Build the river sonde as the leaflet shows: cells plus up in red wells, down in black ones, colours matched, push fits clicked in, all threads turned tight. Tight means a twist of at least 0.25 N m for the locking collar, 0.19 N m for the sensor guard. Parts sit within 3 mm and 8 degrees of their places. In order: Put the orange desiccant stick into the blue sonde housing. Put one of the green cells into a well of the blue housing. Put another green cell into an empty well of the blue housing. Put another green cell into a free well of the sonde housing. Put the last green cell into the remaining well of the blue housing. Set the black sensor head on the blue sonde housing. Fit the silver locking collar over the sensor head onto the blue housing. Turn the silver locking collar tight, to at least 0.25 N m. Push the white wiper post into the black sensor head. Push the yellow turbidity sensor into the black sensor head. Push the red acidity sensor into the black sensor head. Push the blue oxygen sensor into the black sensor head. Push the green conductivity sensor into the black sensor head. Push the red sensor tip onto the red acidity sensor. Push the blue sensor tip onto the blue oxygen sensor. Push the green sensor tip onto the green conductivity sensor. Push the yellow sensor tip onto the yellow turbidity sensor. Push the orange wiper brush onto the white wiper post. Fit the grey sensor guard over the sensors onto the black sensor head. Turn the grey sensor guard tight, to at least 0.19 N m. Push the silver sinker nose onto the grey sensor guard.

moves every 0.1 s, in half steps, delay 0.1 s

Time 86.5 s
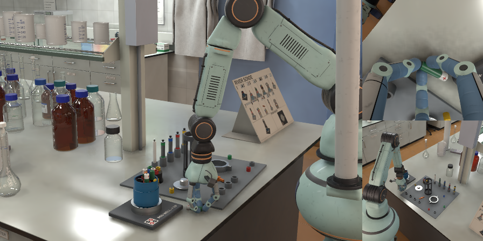C516 R513656569500600500403500523011t500489645i514507645m488505645e540512572

hold
Ri497499499m503499499
Rt500501500i499500500m501500500
Rt500498500i502501500m498501500
Rt500495500i504502500m496502500
Rt500491500i506504500m493505500
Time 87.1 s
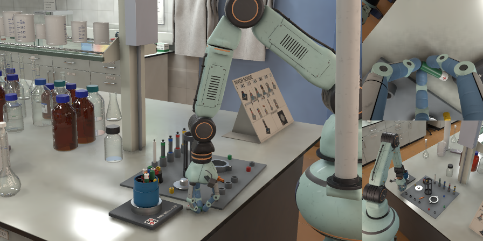C516 R513656569500600500403500523012t500488645i515507646m487505646e540511572

Rt500492501i505504501
Rt500494501i502502501m496504501
Ri500501501
R500494500t500494501i504504501m495504501
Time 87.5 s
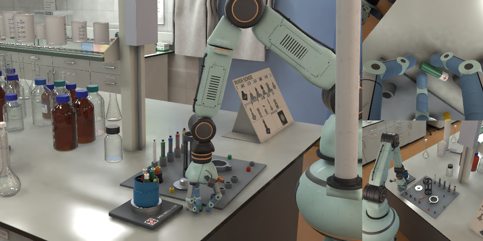C516 R513656569500600500403500523027t500479646i520510646m481510646e540511572

R500486500i505505501m495504501
R500476500i504503500m496503500
R500468500
R500468500
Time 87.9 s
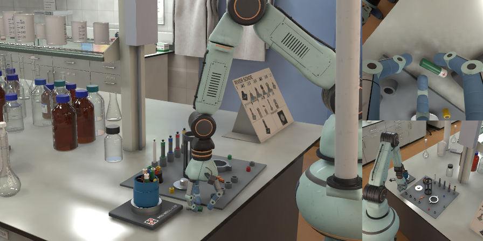C516 R513653569500600500403500523038t500474647i524514647m477514647e542509571

R500474500i500499500
R498484499
R500494500
hold
